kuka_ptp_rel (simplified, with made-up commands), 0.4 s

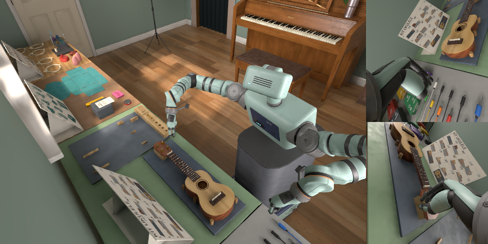R joints 59 84 -22 113 117 -79 19, 545 -266 123, -1 -1 -100, 69 72 -1, 2, tips 13 31 104, 20 45 105, 5 47 105. L joints 61 131 -35 124 135 -51 17, 472 354 202, -1 0 -100, -94 34 1, 0, tips 18 -37 68, 15 -41 105, 5 -37 62. Torso joints 91. Base. Camera 920 565 1003, -35 -66 -66, -85 52 -7

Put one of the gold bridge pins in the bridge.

R: PTP_REL {A1 13.89, A2 -12.49, A3 -10.91, A4 3.20, A5 -7.48, A6 -5.24, A7 13.42}
R: GRIP(0.0)
L: PTP_REL {A1 0.06, A2 0.06, A3 -0.05, A4 0.05, A5 0.03, A6 0.03, A7 -0.03}
